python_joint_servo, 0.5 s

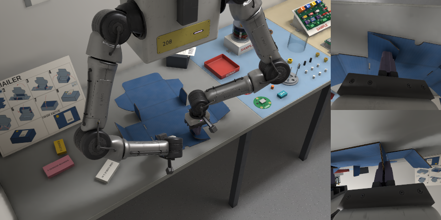R joints 24 31 -94 97 74 -75 -109, 89 -110 874, -74 6 -67, -7 -100 0, 2. L joints 24 26 -113 109 14 -76 -76, 86 75 854, 0 0 -100, -7 -100 0, 0. Torso joints 599. Base. Camera 1056 -610 2151, -62 34 -70, 50 87 -2
right.servo_j([0.418, 0.546, -1.647, 1.691, 1.286, -1.316, -1.910])
right.gripper.move(0.002)
left.servo_j([0.427, 0.452, -1.970, 1.896, 0.237, -1.327, -1.331])
left.gripper.move(0.000)
torso.move(0.599)
base.move(0.000, 0.000, 0.000)

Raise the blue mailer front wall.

right.servo_j([0.418, 0.547, -1.647, 1.692, 1.287, -1.314, -1.910])
right.gripper.move(0.000)
left.servo_j([0.419, 0.438, -1.969, 1.852, 0.234, -1.299, -1.334])
left.gripper.move(0.001)
